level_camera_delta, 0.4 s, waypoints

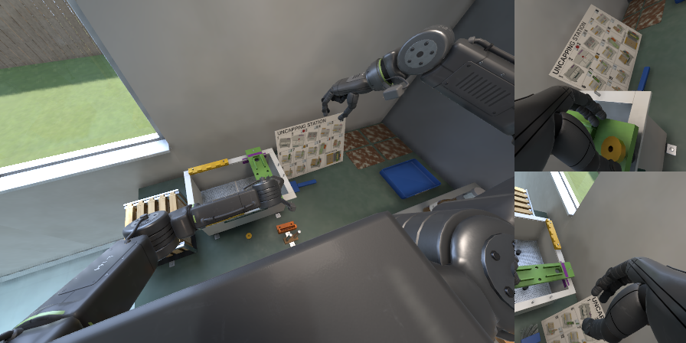R 216 319 397, 0 100 0, -81 0 58, 27, tips 12 19 104, 20 59 105, 5 59 105, -8 34 56, -18 33 50. L 71 602 286, -1 100 -1, -36 -1 -93, 51, tips 8 -5 104, 20 -69 106, 5 -68 105, -8 -34 55, -18 -32 50. Base. Head -19 57. Camera 865, 0 84 54, 100 0 0

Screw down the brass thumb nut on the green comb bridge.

R499500500500500500500t500500500i500499500m500500500r500500500l500500500 L496504490501499499486t505491500i500502500m500503500r500500499l501499499 B500500500 E500500
